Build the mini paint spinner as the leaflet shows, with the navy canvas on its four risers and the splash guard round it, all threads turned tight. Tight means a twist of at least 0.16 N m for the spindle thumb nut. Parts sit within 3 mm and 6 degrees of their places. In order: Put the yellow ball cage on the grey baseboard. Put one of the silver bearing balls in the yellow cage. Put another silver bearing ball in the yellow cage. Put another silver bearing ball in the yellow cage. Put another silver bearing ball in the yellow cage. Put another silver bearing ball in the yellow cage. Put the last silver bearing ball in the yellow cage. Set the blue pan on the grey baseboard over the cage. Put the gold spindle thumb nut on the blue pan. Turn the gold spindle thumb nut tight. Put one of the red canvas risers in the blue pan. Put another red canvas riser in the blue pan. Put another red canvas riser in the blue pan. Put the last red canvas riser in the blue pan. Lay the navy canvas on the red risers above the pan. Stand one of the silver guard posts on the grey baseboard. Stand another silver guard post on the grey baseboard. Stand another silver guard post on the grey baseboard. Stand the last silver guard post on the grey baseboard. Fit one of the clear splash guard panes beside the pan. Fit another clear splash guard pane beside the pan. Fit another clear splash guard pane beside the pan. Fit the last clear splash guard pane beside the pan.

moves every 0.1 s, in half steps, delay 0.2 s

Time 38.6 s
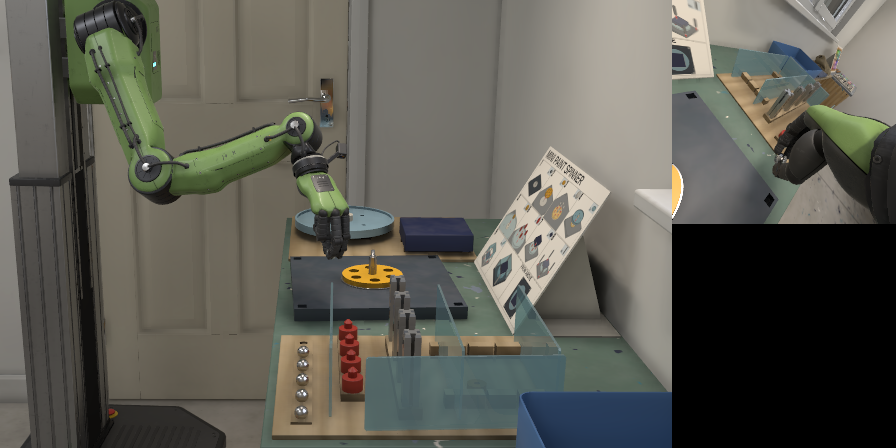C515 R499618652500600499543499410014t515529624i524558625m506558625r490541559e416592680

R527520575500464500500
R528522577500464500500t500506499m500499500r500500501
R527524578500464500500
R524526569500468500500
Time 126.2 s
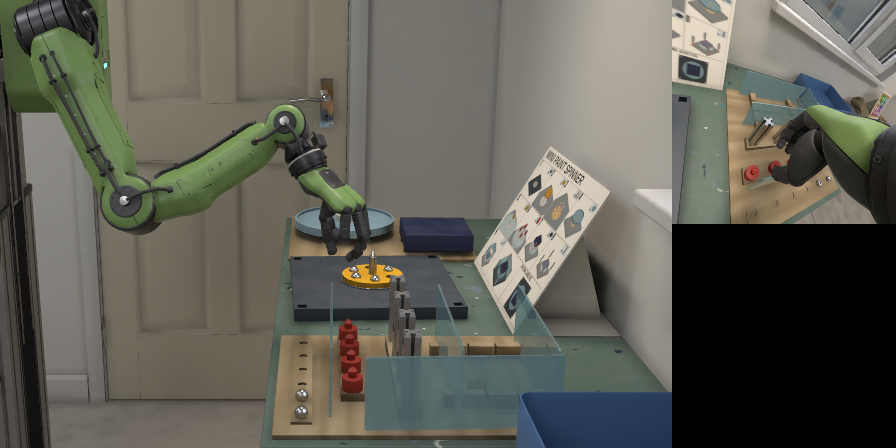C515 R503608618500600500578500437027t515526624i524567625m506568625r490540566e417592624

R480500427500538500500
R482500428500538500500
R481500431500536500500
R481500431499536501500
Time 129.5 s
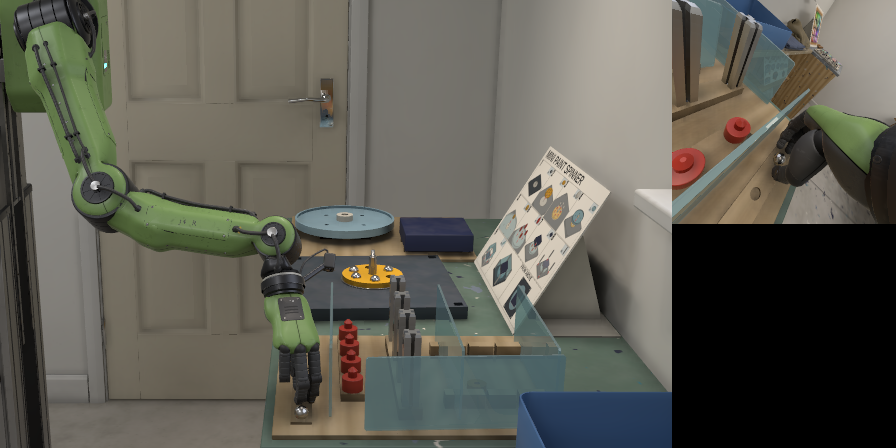C515 R489646565500600500526500403027t515526624i524567625m506568625r490540566e410585607

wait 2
Rt500504500i500497500m500496500
Ri500496500m500495500
Rt500504500i500496500
Rt500504500i500496500m500495500
Ri500496500m500495500
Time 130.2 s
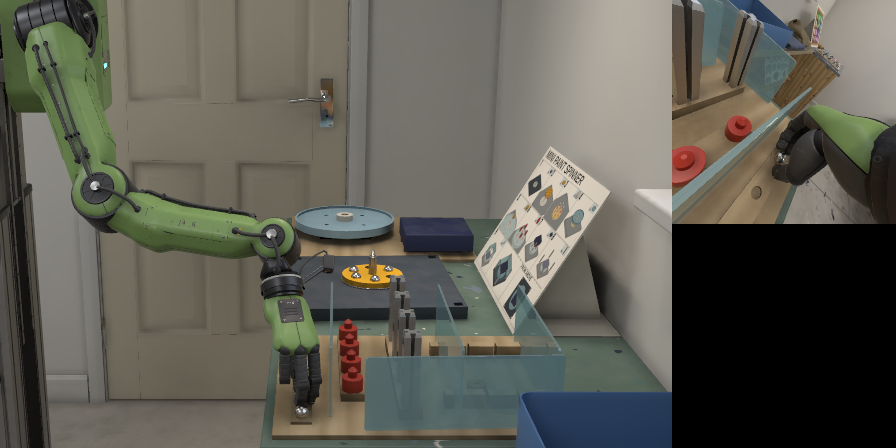C515 R489646565500600500526500404023t515528624i524566625m506566625r490540566e410585607

Rt500504500i500496500m500495500
Rt500499500i500495500m501500500
R500500500t500503499i499499500m500499499
Rt501508498i499498499m500497498r500500497
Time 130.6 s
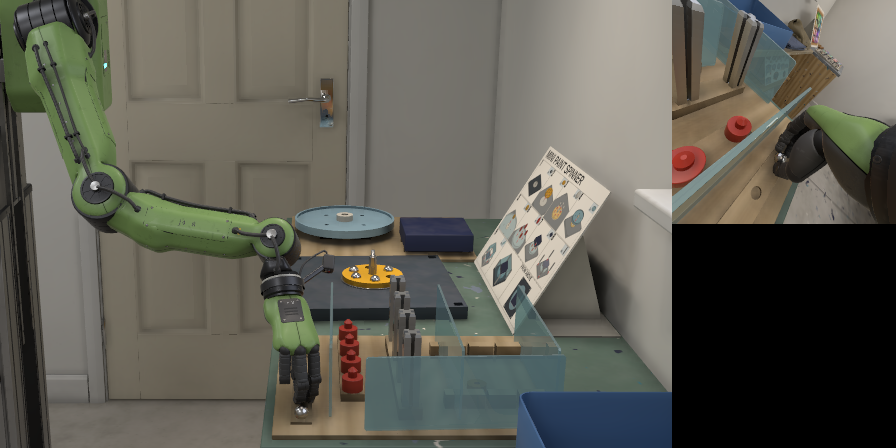C515 R489646565500600500526500404015t515531625i524561625m506560626r490540566e410585607

Rt501506499i499500499
Ri499498499m500497499r500500497
Rr500500497
hold
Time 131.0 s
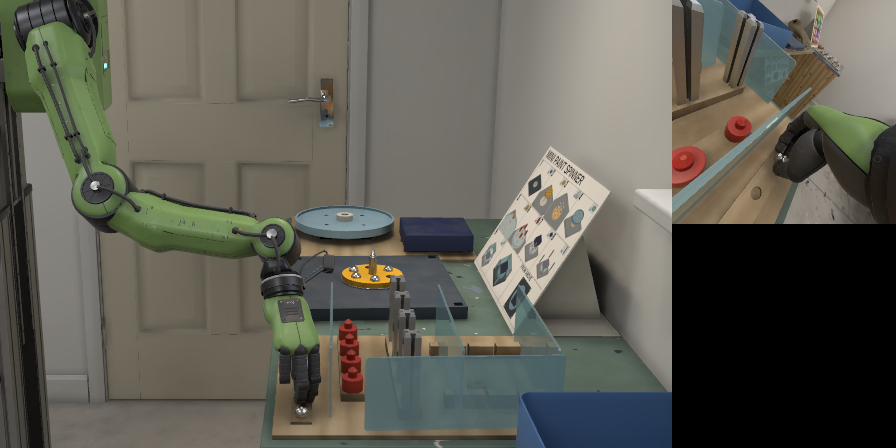C515 R489646565500600500526500404014t515532624i524561625m506560625r490540564e410585607

Rr500501498
hold
R500496500
R500480500500506500500t500506498r500501499
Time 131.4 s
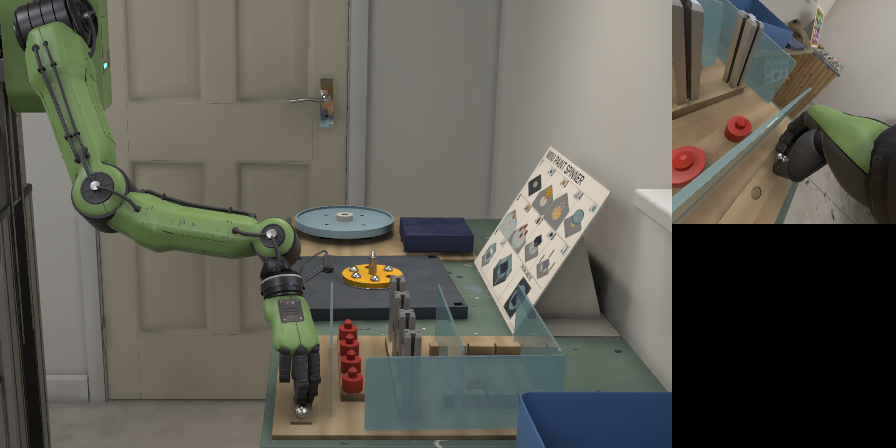C515 R489646565500600500526500404014t515532625i523561625m506560625r490541561e410585607

R500458500500516500500
R501430499500526500500
R501410501500530500500i500497499
R500402503500530500500m500497499r500500499
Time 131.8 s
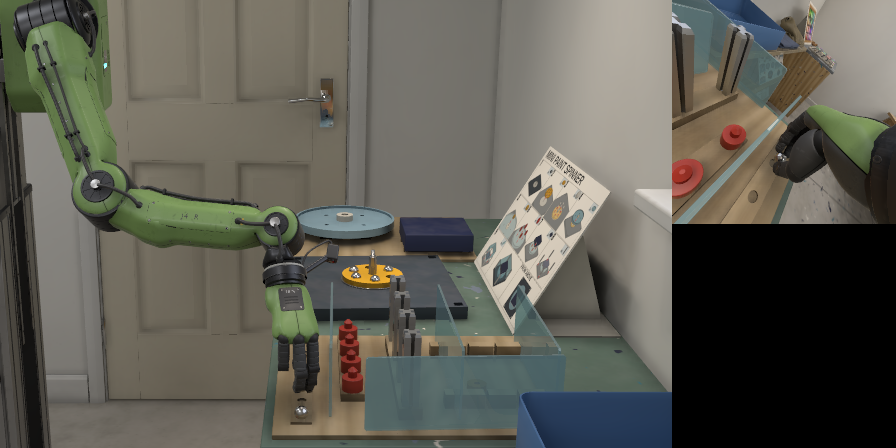C515 R489641565500600500521500402014t515532624i523561625m506560625r490542560e411584606

R500404503500526500500t500507498m500496499
R502424511r500500499
R506446522501502501500r500500499
R509464535501488501500
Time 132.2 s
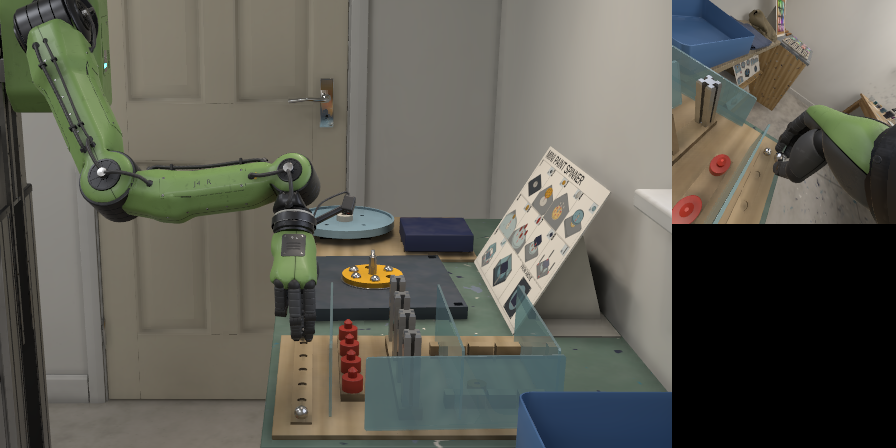C515 R489619565501600499498499400013t515532624i524561625m507560625r490542559e415579603

R514476549500478500500
R518484559500470500500
R520488565501464501500
R522490566501462501500
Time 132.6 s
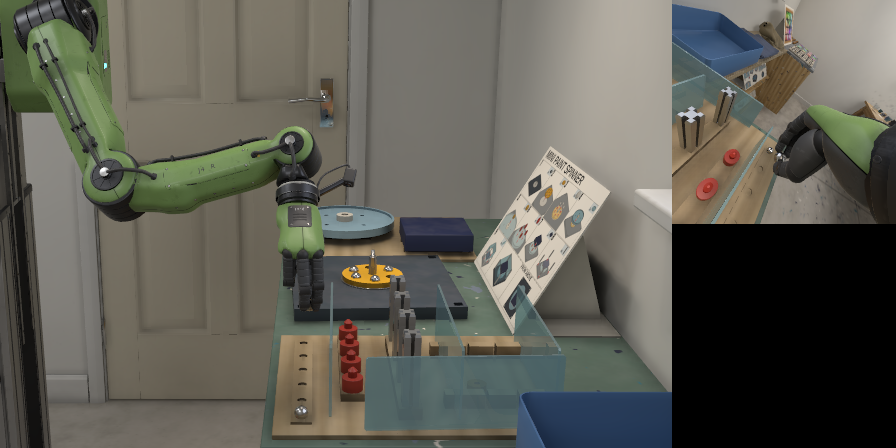C515 R491613572500600500506500400013t515532624i524561625m507560626r490542558e416579604

R522492566500462500500
R523496568500462500500
R523498568500462500500
R524500569500462500500
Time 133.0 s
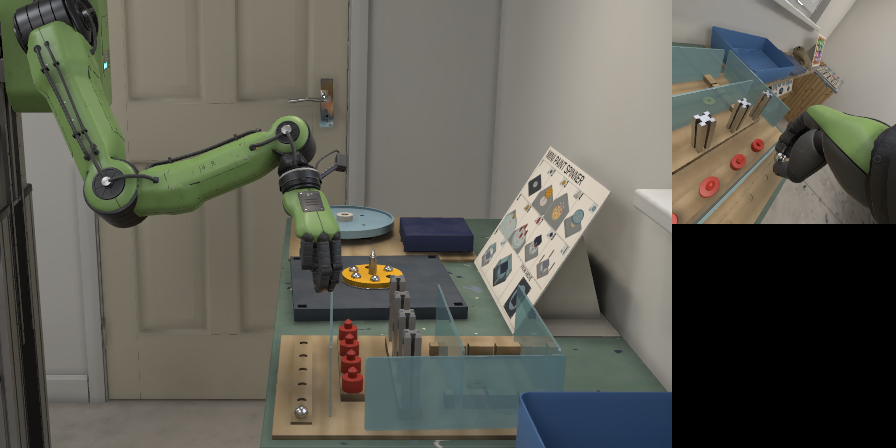C515 R496610587500600500537500407013t515532624i524561625m507560626r490542558e415583608

R523500571500464500500
R524500572500464500500
R524500575501462499500
R525504577500462500500
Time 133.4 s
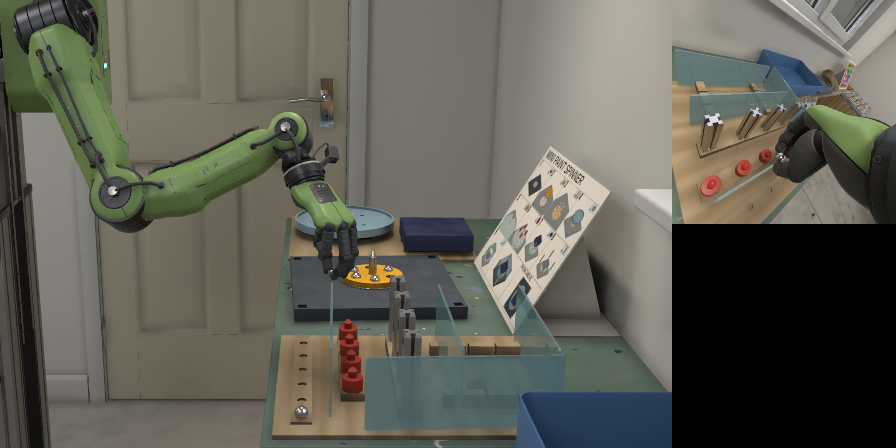C515 R500610602500600500561500421013t515532624i524561625m507560626r490542558e415587614

R524508578500462500500
R526512581500464500500
R526514584501464499500
R528518585500464500500
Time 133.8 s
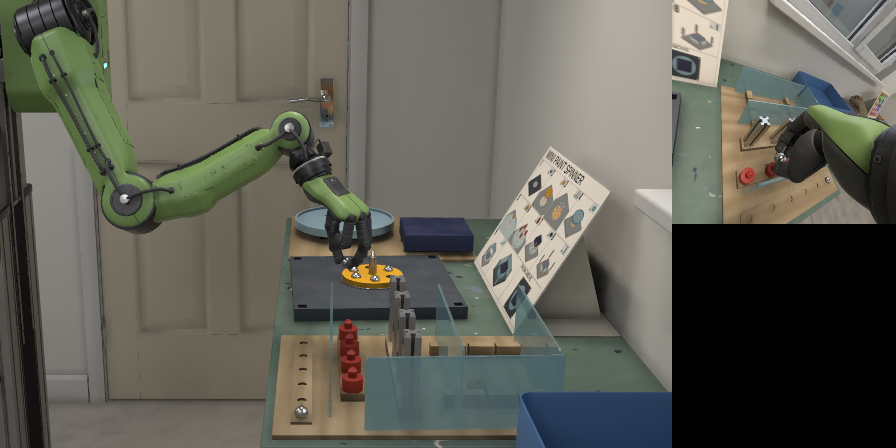C515 R505611616500600499579500439013t515532624i524561625m507560626r490542558e417591623

R527520588500462500500
R527520591500462500500
R528522595500462500500
R531524598501464499500
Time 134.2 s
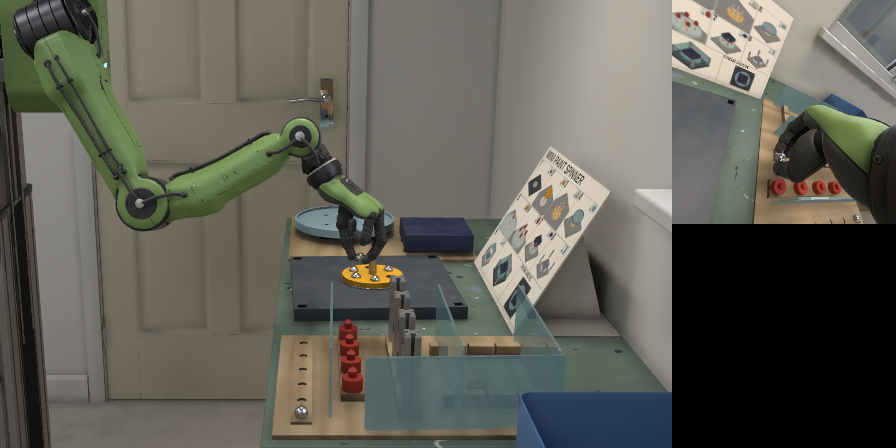C515 R512615637500600500594500467013t515532624i524561625m507560626r490542558e420594635

R532524602501464499500
R531524604500464500500
R532524605500466500500
R531526604501468499500
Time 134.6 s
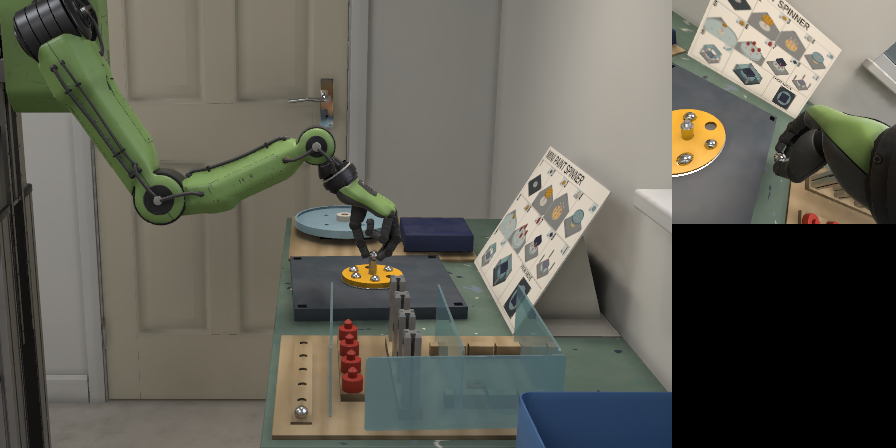C515 R518620658500600500600500494013t515532624i524561625m507560626r490542558e424594649

R530526599501470499500
R526528587500476500500
R521528569501482499500
R511532546501488499500
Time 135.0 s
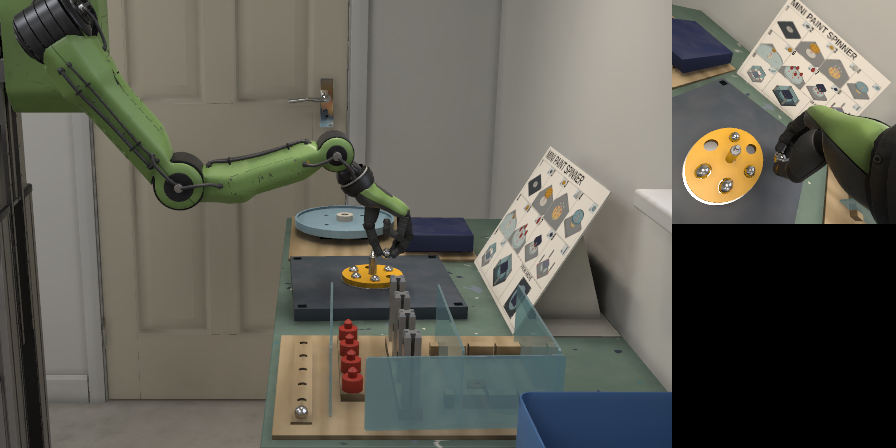C515 R525626679500600500598500517013t515532624i524561625m507560626r490542558e430590662

R504530526
R501518510
R500506503
hold
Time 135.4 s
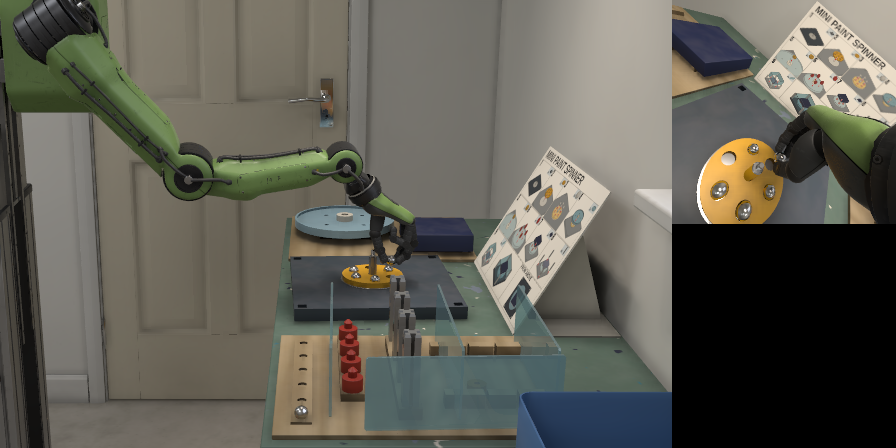C515 R528633688500600500597500525013t515532624i524561625m507560626r490542558e433587668

hold
hold
R500512500
R500526500
R499528499
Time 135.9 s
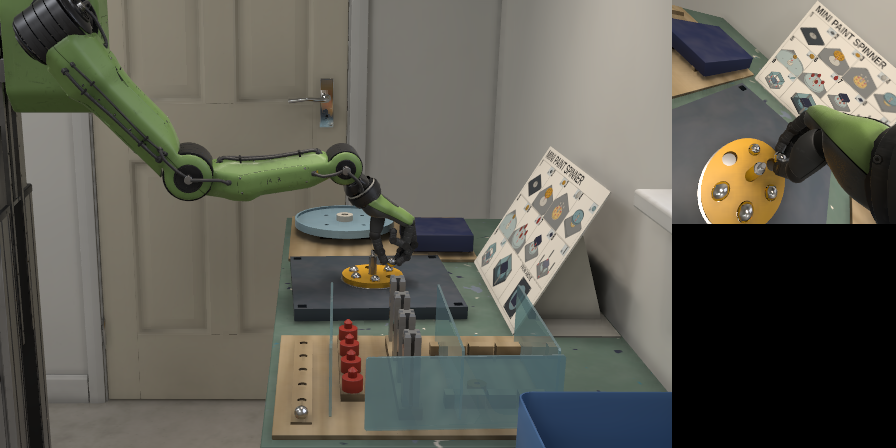C515 R528633688500600500597500524013t515532624i524561625m507560626r490542558e433587668

R499522499
R500512500
hold
R500500500t499506499m499495498
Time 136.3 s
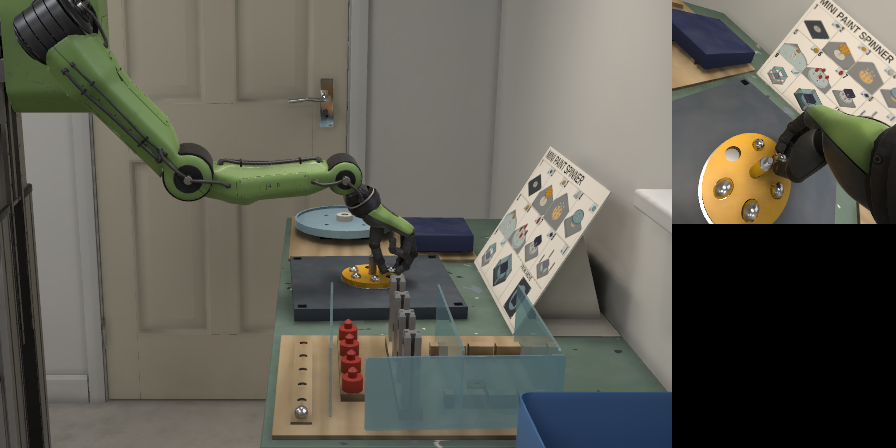C515 R528638688500600500597500524013t515532624i524561625m507560626r490542558e433587668

hold
Rt499505499m500497499
Rt500502500i500499500m500499500
Rt501499500i500501500m501501500
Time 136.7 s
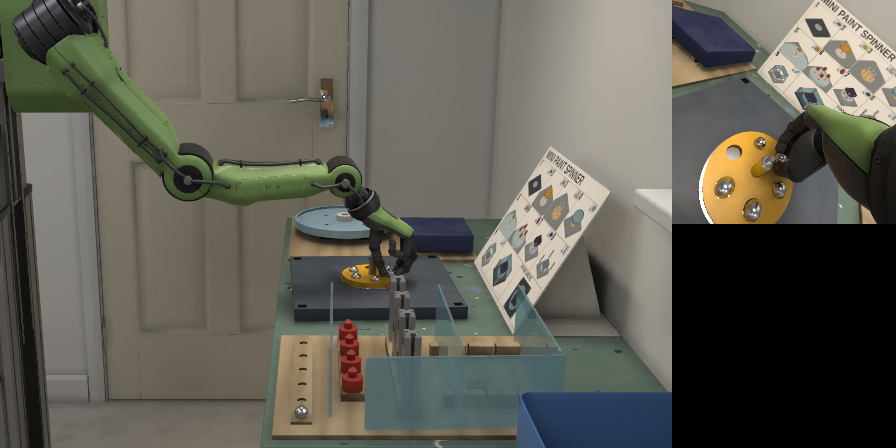C515 R528639688500600500597500524013t515532624i524561625m506560625r490542558e433587668

Rt501498500i500503500m500502500
Rt500497500i500504500m500504500
Rt500495500i500506500m500507500r500500501
Rt500495500r500499504
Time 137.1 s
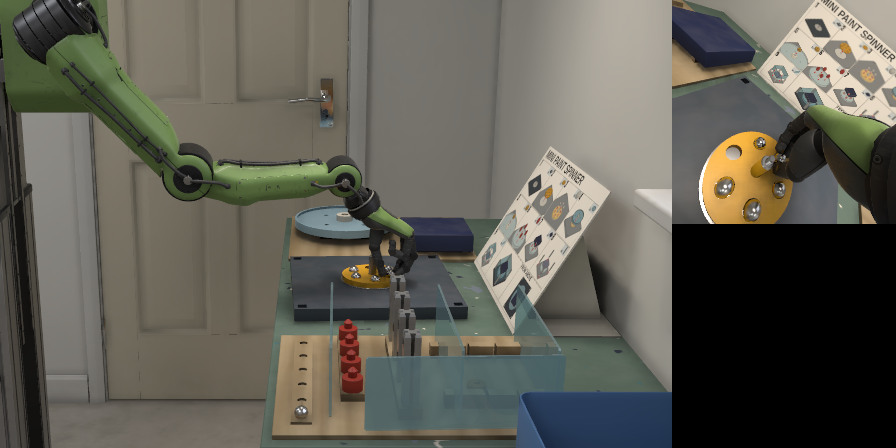C515 R528639688500600500597500524016t515531625i524562625m506561626r490542558e433587668

Rr500499505
Rr500499505
Rr500499504
hold
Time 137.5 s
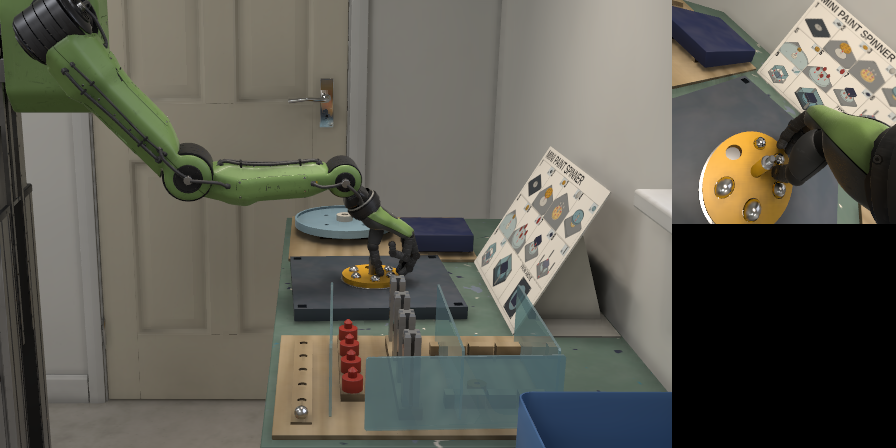C515 R528639688500600500597500524027t515526625i524567625m506568626r490541561e433587668

Rr500500502
hold
hold
hold
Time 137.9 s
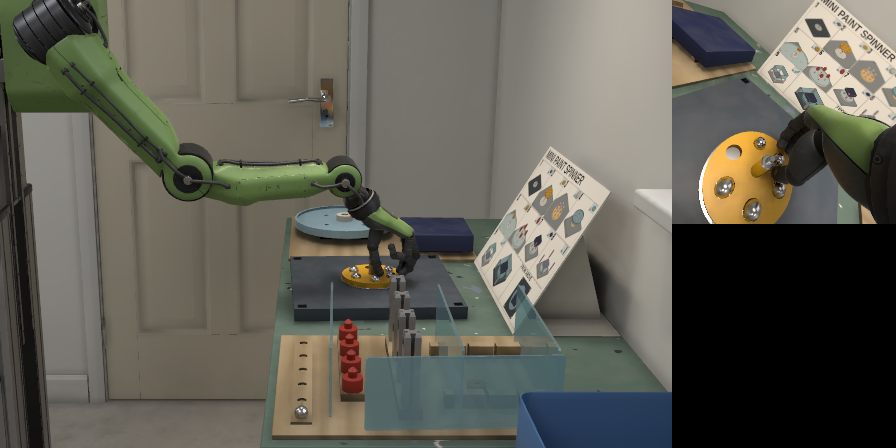C515 R528639688500600500597500524027t515525625i524568625m506568626r490540565e433587668

R500478500
R501454501500498500500
R501430501
R499418499
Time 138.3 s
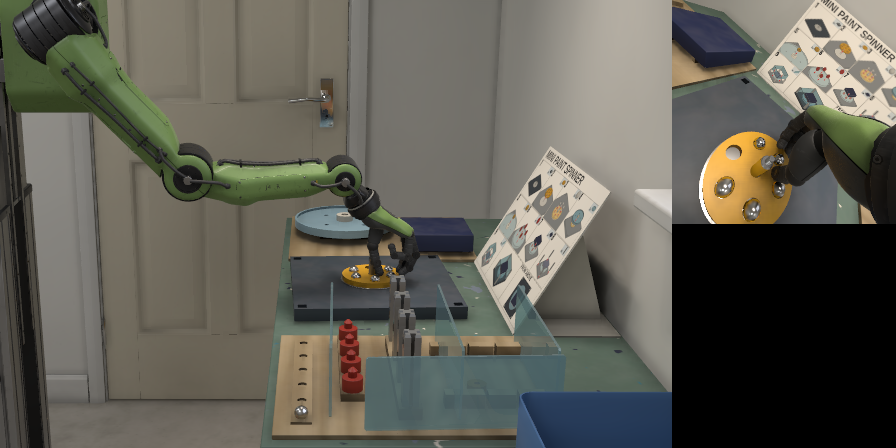C515 R528637687500600500597500524027t515525625i524568625m506568626r490540566e432587668

R498428491
R494446481500504500500
R490464458500512500500
R482476438500518503500
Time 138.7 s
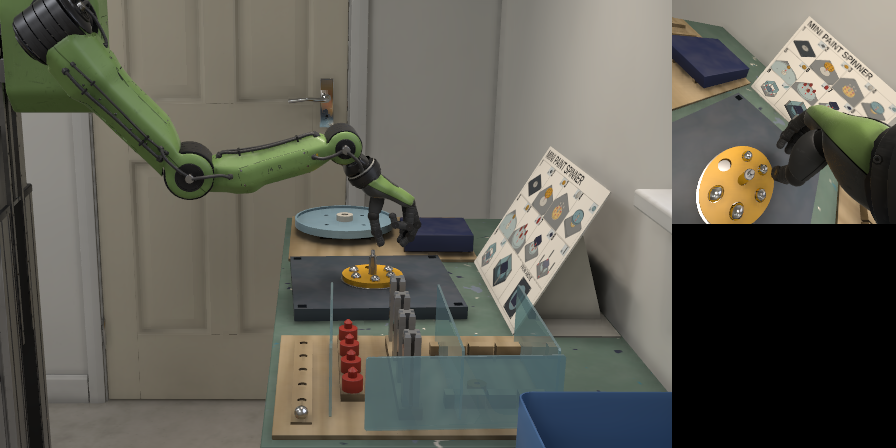C515 R527623687501600500597499525028t515525625i524568625m506568626r490540566e433586668

R477482416500524503500
R473484404500530500500
R472486396500534500500
R471486395500536500500
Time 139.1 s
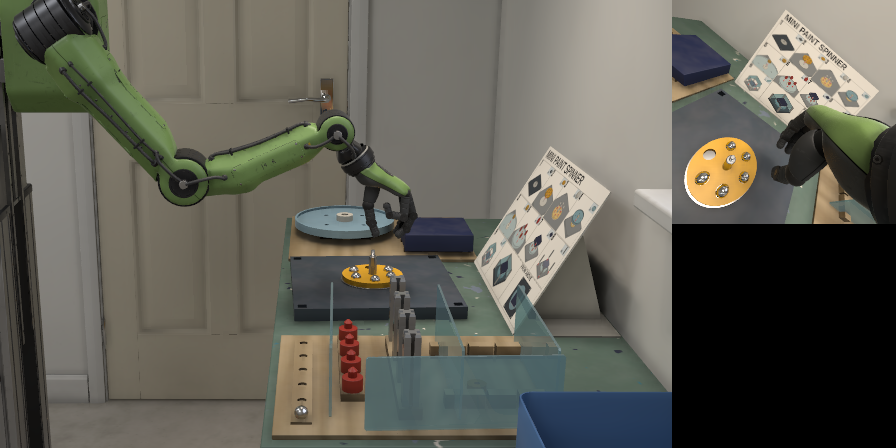C515 R524615674500600500599500512028t515525625i524568625m506568626r490540566e431589661

R472486396500536500500
R473486398499536501500
R475486402499536501500
R474486405500538500500
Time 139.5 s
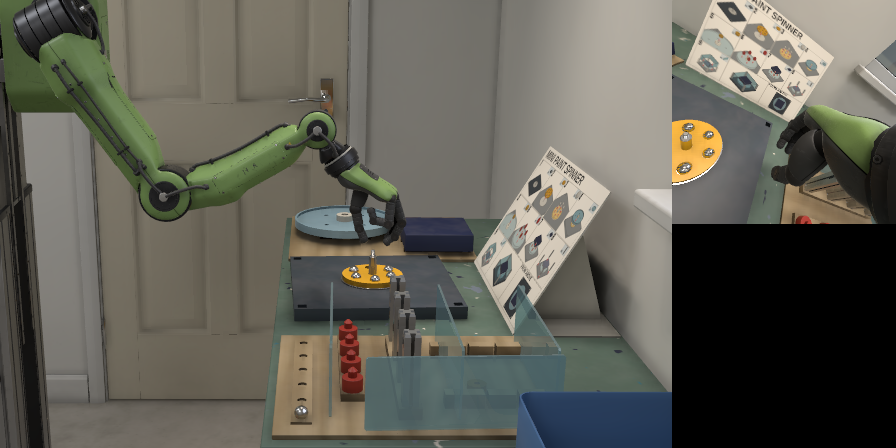C515 R518612652501600500599499486028t515525625i524568625m506568626r490540566e426592648

R474488408500538500500
R474490411499536501500
R475490412499536501500
R475492415499538501500
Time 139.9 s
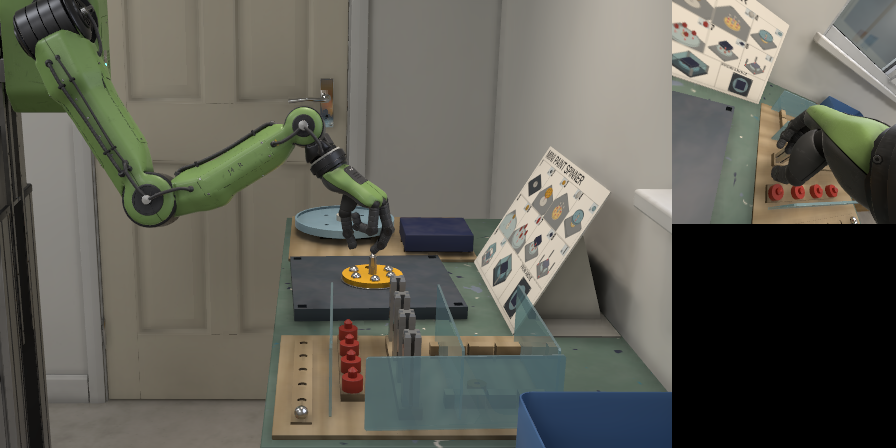C515 R512609632501600500591500459028t515525625i524568625m506568626r490540566e423592634

R478494418500538500500
R478498421500536500500
R478500421499536501500
R478500421499536501500
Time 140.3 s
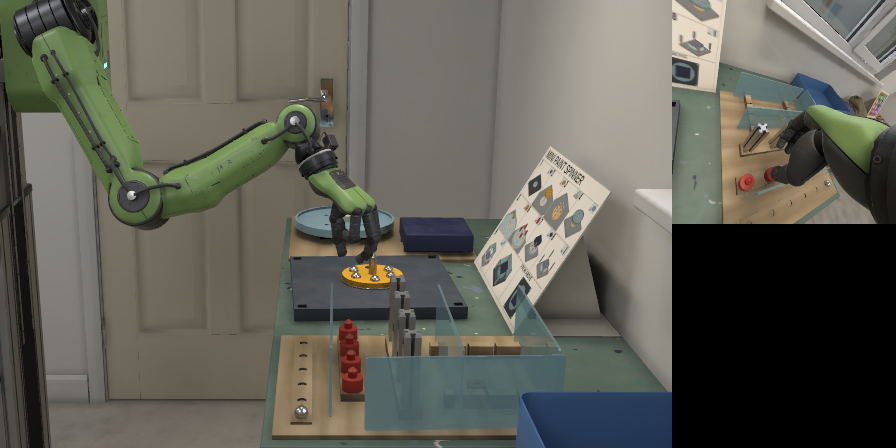C515 R507608616500600500579500438028t515525625i524568625m506568626r490540566e420589622

R478498424500538500500
R477498426500538500500
R479500428500536500500
R479500428500536500500
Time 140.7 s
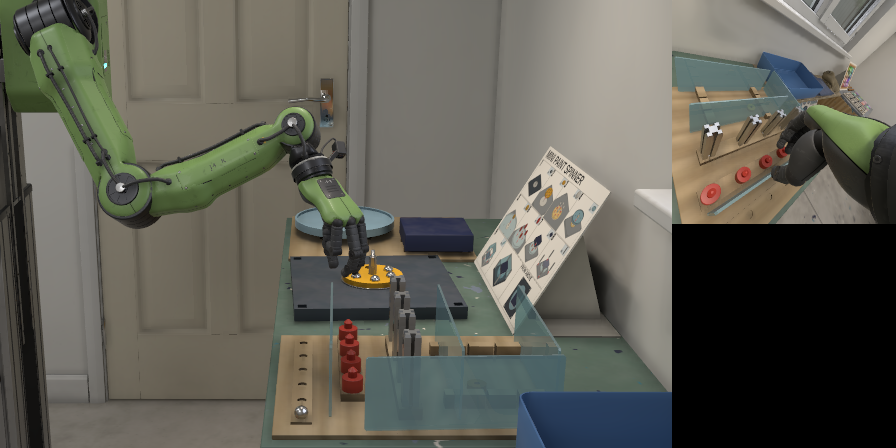C515 R502608598500600500556500417028t515525625i524568625m506568626r490540566e418585614

R479500428500536500500
R477498426500536500500
R477500426500536500500
R477502426500536500500
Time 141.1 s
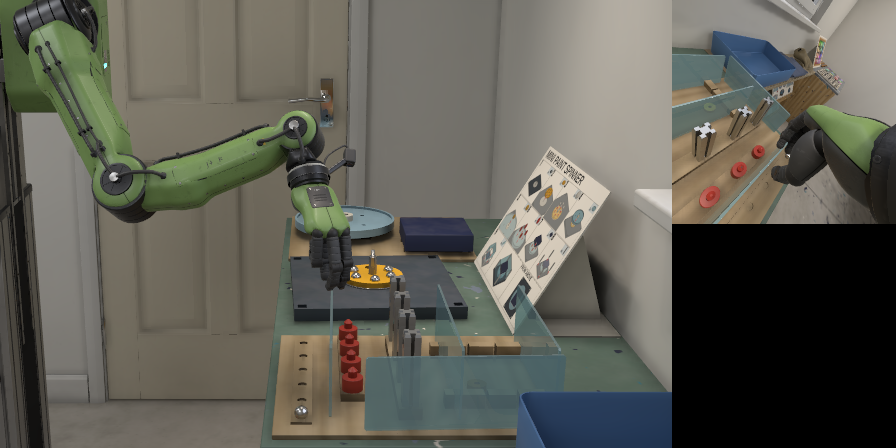C515 R498608582500600500531500405028t515525625i524568625m506568626r490540566e419580607

R479504425500536500500
R477508426499532499500
R480520432499524499500
R481536442499516501500
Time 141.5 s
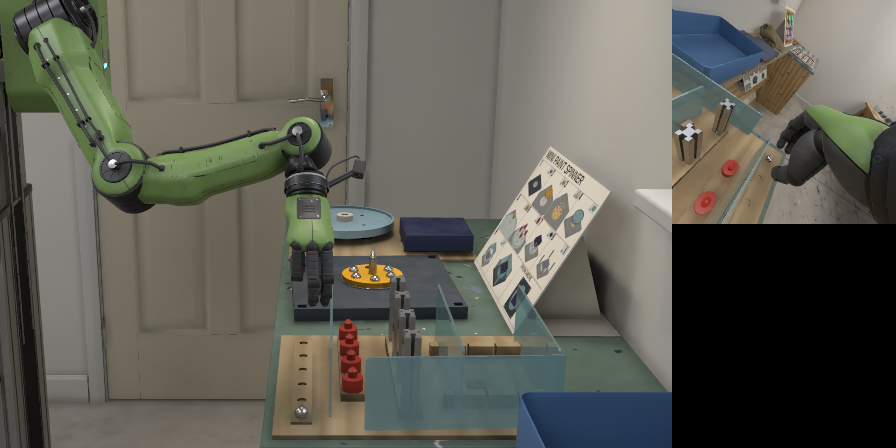C515 R494609566500600501503501400028t515525625i524568625m506568626r490540566e420575603

R486556454499504501500
R489576467499494499500
R493590483499484499500
R498590494500478500500
